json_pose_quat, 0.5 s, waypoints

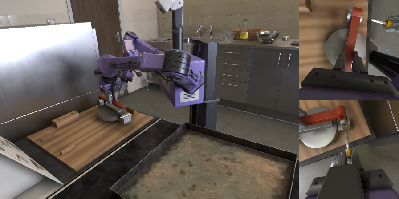R 401 -9 82, 42 24 -88, 50 -87 0, 18. L 449 151 99, 4 -30 -95, -86 -50 12, 23. Base. Camera 422 1120 489, -15 -91 -39, -98 19 -6
{"right": {"position": [0.401, -0.009, 0.082], "rotation": [0.062, -0.936, -0.251, -0.240], "gripper": 0.018}, "left": {"position": [0.449, 0.151, 0.099], "rotation": [0.122, 0.860, -0.487, 0.094], "gripper": 0.023}, "base": [0.000, 0.000, 0.000]}

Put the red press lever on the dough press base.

{"right": {"gripper": 0.000}, "left": {"position": [0.451, 0.153, 0.096], "rotation": [0.120, 0.859, -0.487, 0.098], "gripper": 0.000}}
